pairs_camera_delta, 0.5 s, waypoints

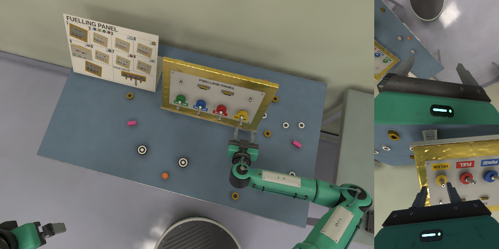R 228 28 1160, 20 -73 65, -98 -15 13, 51. L -338 258 645, 0 26 97, -91 41 -11, 110. Base. Camera 1324, 0 -26 -97

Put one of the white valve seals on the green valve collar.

R: position x=+116 y=-5 z=+32 rotation rx=-28.7 ry=+2.2 rz=-19.4 grip=-4 | L: position x=+1 y=-1 z=+1 rotation rx=+0.0 ry=-0.1 rz=+0.0
